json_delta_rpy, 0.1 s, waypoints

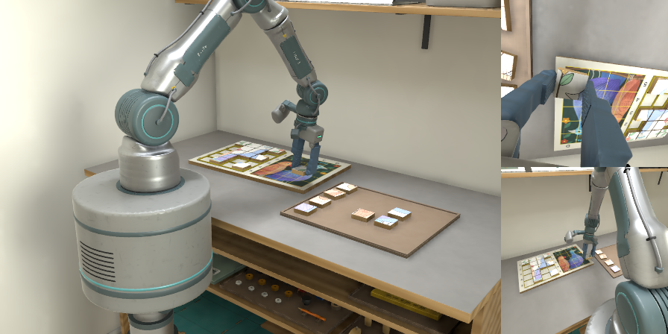R 538 -143 74, 3 19 -98, 19 96 19, 46. Base. Camera -933 -968 652, 78 53 -33, 56 -83 0

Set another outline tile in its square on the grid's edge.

{"arm": {"position": {"x": 58.5, "y": 78.0, "z": 0.1}, "rotation": {"roll": 0.8, "pitch": -0.5, "yaw": -1.9}, "grip": 0.44}, "base": {"forward": 1.0, "left": 0.4, "turn_left": 0.0}}
